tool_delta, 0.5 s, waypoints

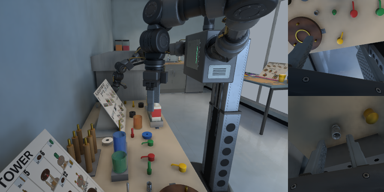R -275 418 1313, -25 97 0, -1 0 -100, 36. L 34 185 518, 0 100 0, 29 0 96, 78. Base. Camera 486, 0 29 96, 100 1 0

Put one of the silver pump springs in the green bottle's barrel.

R498501535500499500500 L500500500 B500500500
